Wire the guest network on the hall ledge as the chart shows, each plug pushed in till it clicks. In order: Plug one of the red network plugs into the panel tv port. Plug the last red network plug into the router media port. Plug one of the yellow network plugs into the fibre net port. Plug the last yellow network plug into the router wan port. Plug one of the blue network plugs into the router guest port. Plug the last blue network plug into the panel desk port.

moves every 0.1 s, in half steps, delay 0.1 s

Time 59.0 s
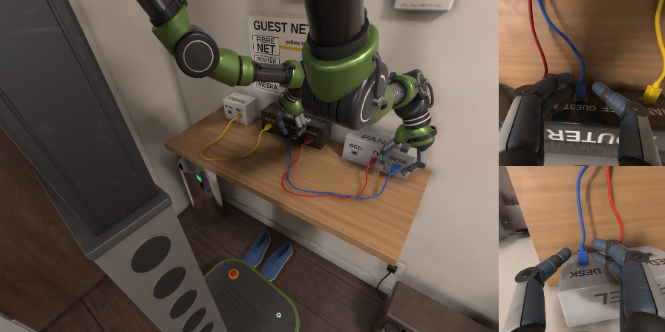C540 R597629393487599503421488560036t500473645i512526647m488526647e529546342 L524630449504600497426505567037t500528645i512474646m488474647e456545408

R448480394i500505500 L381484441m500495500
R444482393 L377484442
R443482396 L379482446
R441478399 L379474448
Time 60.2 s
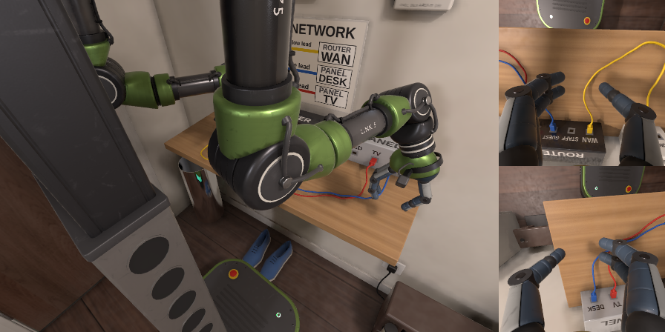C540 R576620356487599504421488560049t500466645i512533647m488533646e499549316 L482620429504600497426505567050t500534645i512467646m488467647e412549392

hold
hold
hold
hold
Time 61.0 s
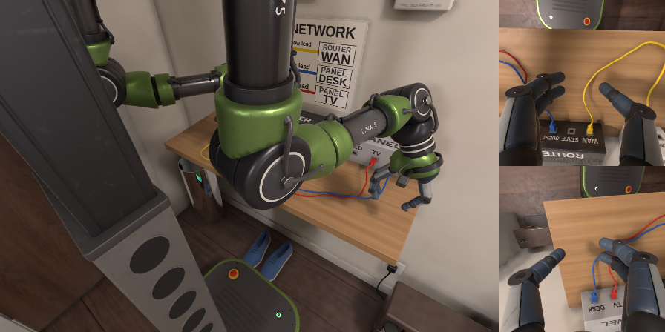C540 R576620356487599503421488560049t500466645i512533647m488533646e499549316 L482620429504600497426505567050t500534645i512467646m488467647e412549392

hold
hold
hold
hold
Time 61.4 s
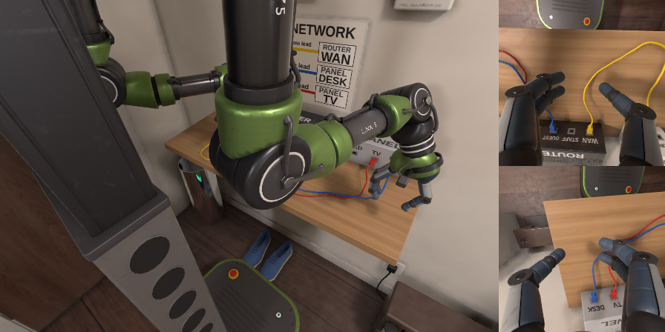C540 R576620356487599503421488560049t500466645i512533647m488533646e499549316 L482620429504600497426505567050t500534645i512467646m488467647e412549392

hold
hold
hold
hold
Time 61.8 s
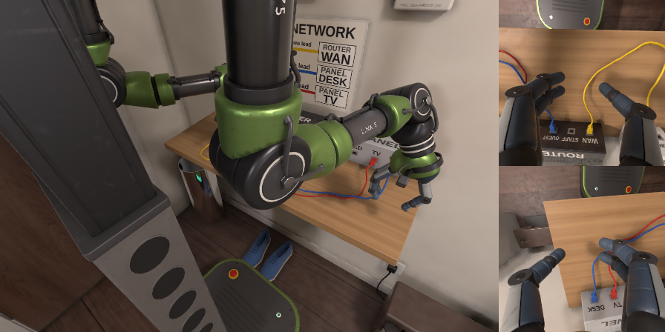C540 R576620356487599503421488560049t500466645i512533647m488533646e499549316 L482620429504600497426505567050t500534645i512467646m488467647e412549392

done
